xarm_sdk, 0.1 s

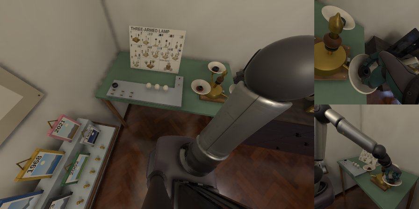R 469 -282 902, 0 0 -100, 90 -44 0, 35, tips 11 22 124, 25 70 125, 7 74 125, -10 41 57, -22 41 52. Base. Camera 8 163 1427, 49 7 -87, 14 -99 0
arm.set_servo_cartesian([469.3, -282.2, 902.1, -179.9, 0.2, 64.0])
arm.set_gripper_position(310)
arm.move_thumb(10.5, 22.1, 123.8)
arm.move_index(24.7, 70.4, 125.3)
arm.move_middle(7.2, 73.9, 125.4)
arm.move_ring(-9.8, 41.1, 57.0)
arm.move_little(-21.6, 41.0, 51.8)
base.move(0.0, 0.0, 0.0)

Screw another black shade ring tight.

arm.set_servo_cartesian([468.6, -284.1, 903.6, -180.1, 0.0, 61.8])
arm.set_gripper_position(180)
arm.move_thumb(13.5, 29.1, 122.8)
arm.move_index(23.6, 67.4, 124.3)
arm.move_middle(6.2, 69.9, 124.4)
arm.move_ring(-9.8, 41.1, 58.0)
arm.move_little(-21.3, 41.0, 51.8)
base.move(0.2, -0.1, 0.0)
